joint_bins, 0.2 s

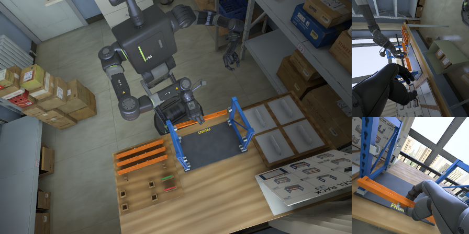R joints 83 12 -105 105 30 -93 123, 476 22 114, 27 9 -96, 91 -34 22, 18, tips 14 30 125, 23 62 126, 7 63 126, -10 43 56, -22 42 51. L joints -31 47 41 127 98 -64 -103, 339 360 173, 77 0 -64, -1 100 0, 24, tips 15 -27 124, 24 -67 125, 6 -66 125, -10 -40 66, -21 -39 60. Torso joints 367. Base. Camera 886 -177 1069, -47 8 -88, 51 84 -19

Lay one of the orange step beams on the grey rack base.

128 128 128 125 128 129 127 7 128 128 128 128 128 128 128 128 128 128 128 128 128 128 128 128 128 128 128 128 128 128 63 128 128 128 128 128 128 128 128 128 128 128 128 128 128 128 128 128 128 128
